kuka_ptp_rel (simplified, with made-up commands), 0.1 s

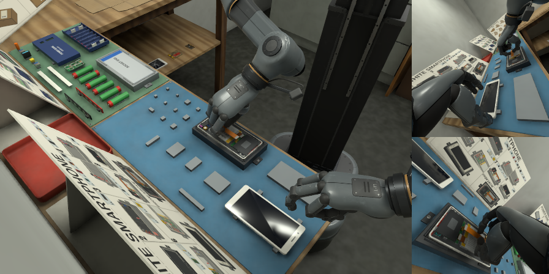R joints 3 36 -53 111 -21 -89 79, 442 -199 38, 0 -26 -97, 91 -40 10, 0, tips 17 34 108, 25 57 109, 6 44 71, -13 40 64. L joints 86 40 -124 69 -146 -34 -124, 577 56 81, 10 -33 -94, -25 91 -34, 60, tips 17 -8 124, 27 -84 125, 6 -85 124, -13 -41 67. Torso joints 753. Camera 934 34 604, -58 -33 -74, -49 87 -1

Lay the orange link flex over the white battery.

R: PTP_REL {A1 0.46, A2 -0.43, A3 0.03, A4 -0.73, A5 0.62, A6 -0.19, A7 -0.50}
L: PTP_REL {A1 -0.02, A2 -0.04, A3 0.00, A4 -0.09, A5 -0.02, A6 -0.05, A7 0.04}
L: GRIP(60.4)
